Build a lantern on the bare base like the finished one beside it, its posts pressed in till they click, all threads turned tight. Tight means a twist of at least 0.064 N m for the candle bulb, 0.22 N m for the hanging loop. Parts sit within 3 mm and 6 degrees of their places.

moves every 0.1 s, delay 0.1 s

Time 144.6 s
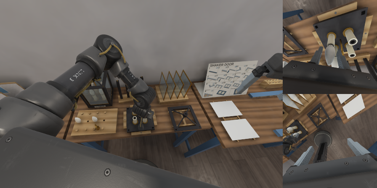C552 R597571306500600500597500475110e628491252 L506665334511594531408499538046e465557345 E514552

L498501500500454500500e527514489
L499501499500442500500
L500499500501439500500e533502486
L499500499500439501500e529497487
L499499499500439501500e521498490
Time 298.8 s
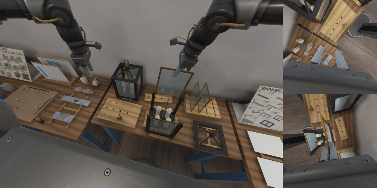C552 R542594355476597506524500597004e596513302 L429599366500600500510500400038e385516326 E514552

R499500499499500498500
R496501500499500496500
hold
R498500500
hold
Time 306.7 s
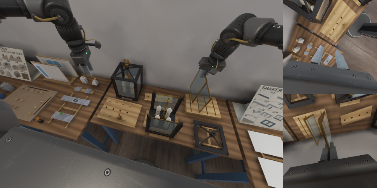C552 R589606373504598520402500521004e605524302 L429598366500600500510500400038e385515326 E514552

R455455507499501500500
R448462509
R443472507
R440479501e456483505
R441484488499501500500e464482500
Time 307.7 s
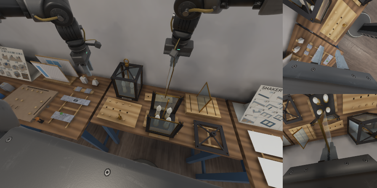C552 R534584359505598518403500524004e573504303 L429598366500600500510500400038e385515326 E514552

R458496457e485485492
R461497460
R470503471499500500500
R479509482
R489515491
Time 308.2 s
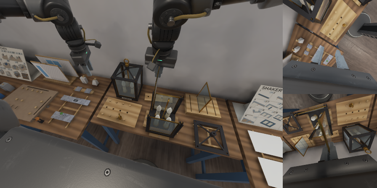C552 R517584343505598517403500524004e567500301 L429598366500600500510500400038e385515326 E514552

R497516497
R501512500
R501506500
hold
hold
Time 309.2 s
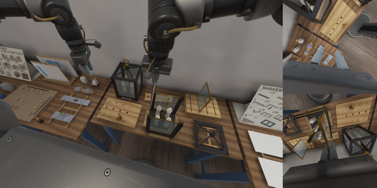C552 R515591342504598517403500524004e565504304 L429598366500600500510500400038e385515325 E514552

R501504500
R500504500
R500502501
R501501501501500500500
R500500498502500500500
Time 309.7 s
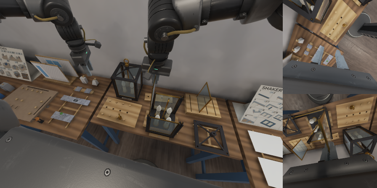C552 R515593342504599516403500524004e565505304 L429598366500600500510500400038e385515326 E514552

R499500495504500499500
R499500496
hold
hold
hold
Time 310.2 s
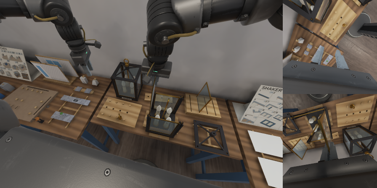C552 R515593341505598519403500524004e565505304 L429598366500600500510500400038e385515326 E514552

R501518499
R500538498
R500548499501500500500
R500548500e494531514
R500547500e494530512
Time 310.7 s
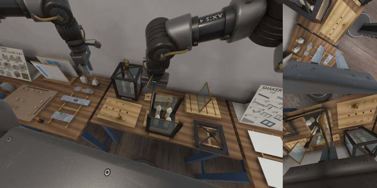C552 R515611341505598520403500524004e564516310 L429598366500600500510500400038e385515326 E514552

R500547499e494531511
R500546499e494533510
R501545499e494534509
R501546500e494535508
R500543500e497538507
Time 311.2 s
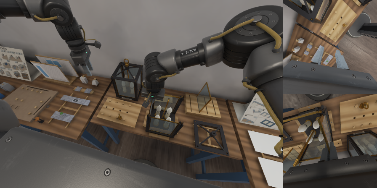C552 R515637341505598520403500524004e561534315 L429598366500600500510500400038e385515326 E514552

R500529500e501532505
R500513500e503518502
R500503499
R500501499499500500524
R500500500
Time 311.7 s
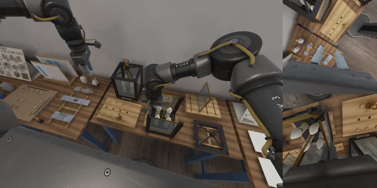C552 R515645341505598520403500524004e561543317 L429597366500600500510500400038e385515326 E514552

hold
hold
hold
hold
hold
hold
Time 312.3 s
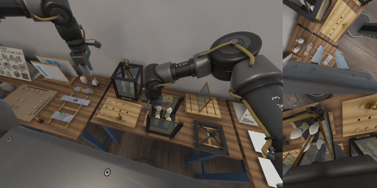C552 R515645341505598519403500524028e561543317 L429597366500600500510500400038e385515326 E514552

R500480500
R504461501
R523458507
R545469512
R560481516
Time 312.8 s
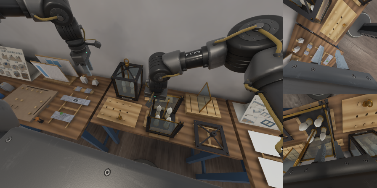C552 R524630344505598520403501524028e572532315 L429598366500600500510500400038e386515326 E514552

R567489519500499500500
R567495519e552493487
R566497519500499500500e548494485
R565497519
R564497519
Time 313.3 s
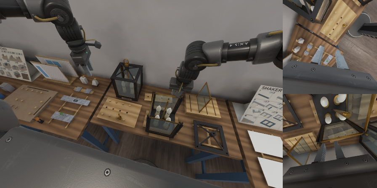C552 R555627352505598520403500523028e593529309 L429598366500600500510500400038e385515326 E514552

R565497518500499500500
R567498519
R567499519501499500500
R565500519e521504488
R563501519e519511490
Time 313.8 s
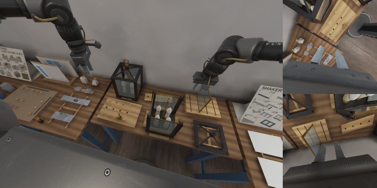C552 R593626363504598520402500521028e614531299 L429598366500600500510500400038e385515326 E514552

R558503517e514517495
R548511513500499499500e510522498
R537517510e505523501
R520522506
R507521503
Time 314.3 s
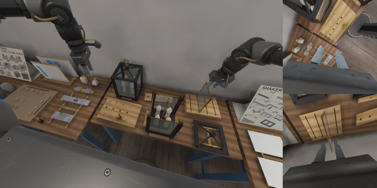C552 R615633369504598520402500520028e618541298 L429598366500600500510500400038e385515326 E514552

R499513500
hold
hold
R500500500
hold
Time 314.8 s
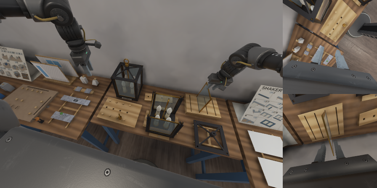C552 R616636369505598520402500520028e618544299 L429598366500600500510500400038e385515326 E514552

hold
R500510501
R499521501
R500528500
R500525500
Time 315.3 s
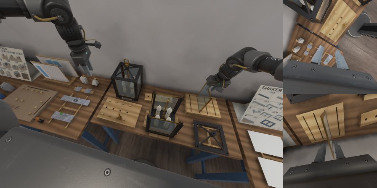C552 R615643370505598520402500520028e617549300 L429598366500600500510500400038e385515326 E514552

R501518500
R500510500
hold
hold
R500500500500500501472
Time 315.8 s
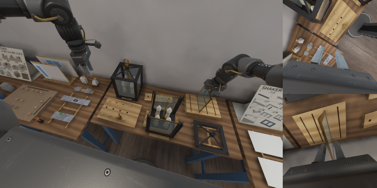C552 R615649370505598520402500520028e616552300 L429598366500600500510500400038e385515326 E514552

R500500500
R500500500500500500500
hold
R500500499
hold
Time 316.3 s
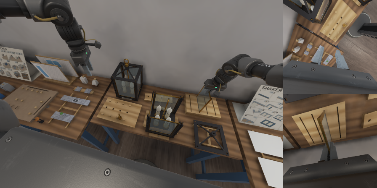C552 R615649370504598520402500520004e616552300 L429598366500600500510500400038e385515326 E514552

hold
hold
R500490499
R500479499
R500465501
R498456498
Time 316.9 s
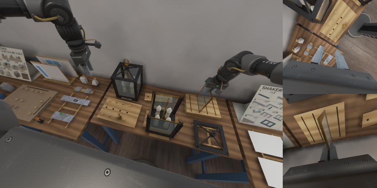C552 R615643369504598520402500520004e617550299 L429598366500600500510500400038e385515325 E514552

R487450491
R473449482
R464453476499501500500e506463487
R459455473e502465489
R456459471499501501500e499468490
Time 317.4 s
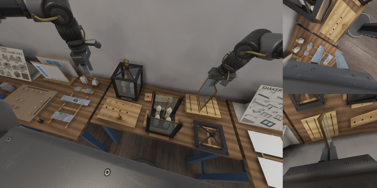C552 R604619362505598519402500521004e621533294 L429598366500600500510500400038e385515326 E514552

R455460470499501501500
R455461469
R455462469499501500500e487466495
R454463469e481462495
R454463469499501501500e479464495
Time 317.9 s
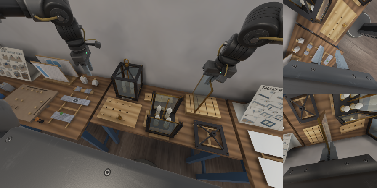C552 R579597345505598518403500523004e616512290 L429598366500600500510500400038e385515326 E514552

R455466470e477465494
R458471472499501500500e474465494
R465483476e478476497
R472495481e484489502
R484507489499500501500e492501506
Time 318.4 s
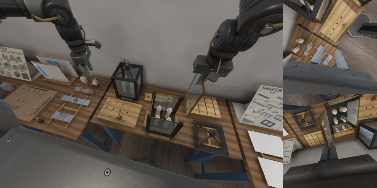C552 R560586332505598518403501525004e606499288 L429598366500600500510500400038e385515326 E514552

R494514496e497507507
R500512499e500507505
R501507500e500504503
R500501499
hold
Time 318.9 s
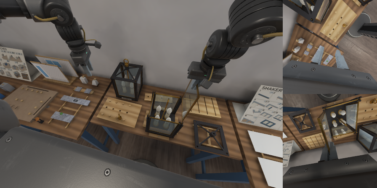C552 R558591331504599517403500524004e605501290 L429598366500600500510500400038e385515325 E514552

hold
hold
hold
R500501500
R499502500
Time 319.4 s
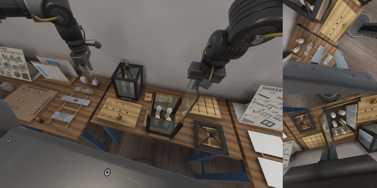C552 R558591331504599517403500524004e605501290 L429598366500600500510500400038e385515326 E514552

R499503500
R500504500
R500503501500500499500
R501501501
R500500498502500499500
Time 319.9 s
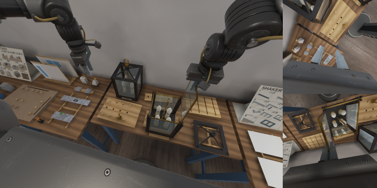C552 R558593332505599516403501524004e604503292 L429598366500600500510500400038e385515326 E514552

R499501495504500500500
hold
hold
R500499500
hold
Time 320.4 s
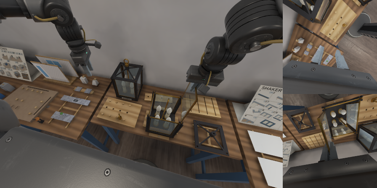C552 R558594331505598520403500524004e605503291 L429598366500600500510500400038e385515326 E514552

hold
R500518499501500499500
R499538498
R500548499
R500548500e497532518
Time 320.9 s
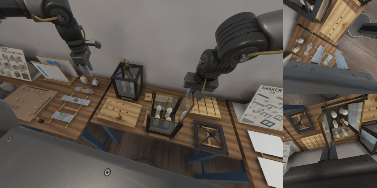C552 R558607330506598521403501524004e605511297 L429598366500600500510500400038e385515326 E514552

R500547500e497532517
R500545499e496534516
R500545499e497535514
R500547499e497537513
R500547499e498537511
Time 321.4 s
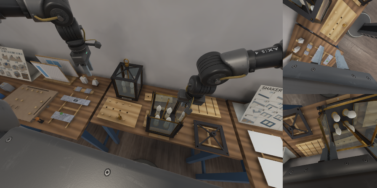C552 R558632330506598521403501524004e603530305 L429598366500600500510500400038e385515326 E514552

R500543499e497535509
R500529499e498524505
R500512499e499511502
R499502499e501502500
R499501499500500500524e501501500
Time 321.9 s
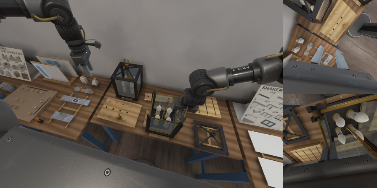C552 R558645330506598520403501524004e602541307 L429598366500600500510500400038e385515325 E514552

Re500499500
hold
hold
hold
hold
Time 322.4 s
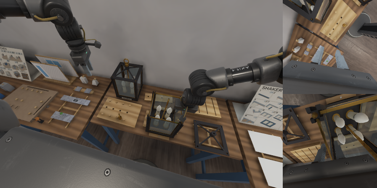C552 R557645330506598520403501524028e602540308 L429598366500600500510500400038e385515326 E514552

hold
R500480500
R504462499499503500520
R523466491498513501500
R543484482497524501500
R556505477496534502500e539502477
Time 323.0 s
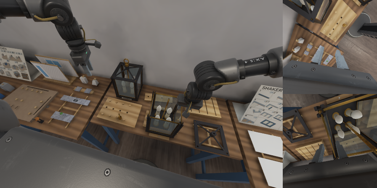C552 R564634328507598518407500536048e611531302 L429598366500600500510500400038e386515326 E514552

R559520477495540503500e541514476
R557528478495543504500e543522473
R552529479496544505500e546533467
R548529480497543505500
R549531479498543505500
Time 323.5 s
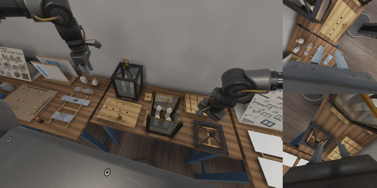C552 R592645316508600504456500590048e632544286 L429598366500600500510500400038e385515325 E514552

R548533480499540505500
R547534481500537504500
R538534485500528503500
R527533490501519502500
R514529495501510501500
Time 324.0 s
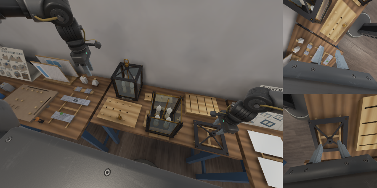C552 R614663307501600499518501598048e645558269 L429598366500600500510500400038e385515326 E514552

R504523499
R499513501
R499505500
R500500500500500500500
hold
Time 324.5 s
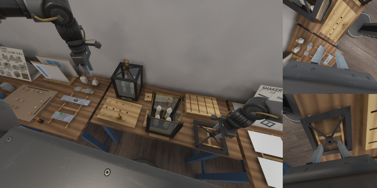C552 R617671306500600500523500597048e645562268 L429598366500600500510500400038e385515326 E514552

hold
R500514500
R500527501
R500524500
R500512501
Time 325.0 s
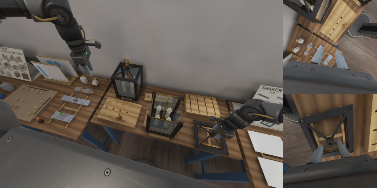C552 R617678306500600500524500597048e643567270 L429598366500600500510500400038e385515326 E514552

hold
hold
hold
R500500500500500500471
hold
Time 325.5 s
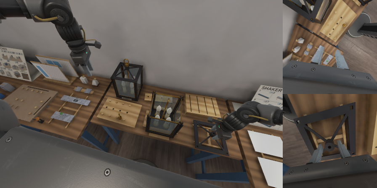C552 R617679306500600500523500597048e643568270 L429598366500600500510500400038e385515326 E514552

hold
hold
hold
hold
hold
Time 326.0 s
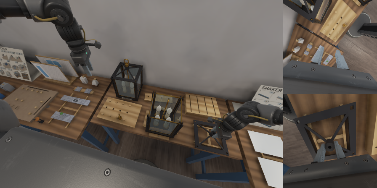C552 R617680306500600500523500597029e643568270 L429598366500600500510500400038e385515326 E514552

hold
R500492500
R498481500
R490463503
R481447506500499500500
R474437509500495500500e498461509
R472435510500489500500
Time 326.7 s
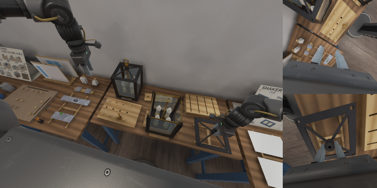C552 R612663308500600500523500597029e643556271 L429598366500600500510500400038e385515326 E514552

R470435511500482500500
R469436511500476500500
R467437511500471500500
R466438511500468500500e479456517
R461441512500467501500e472448518
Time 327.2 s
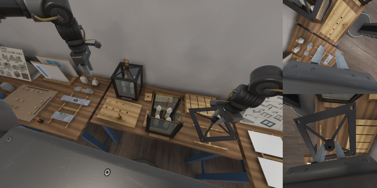C552 R598633313500600500489500599029e639539276 L429598366500600500510500400038e385515326 E514552

R456444514500465500500e465447520
R450454516500465500500e460458523
R444462519500465500500e456467526
R440472520500466500500e451475529
R437480521500468500500e447483530
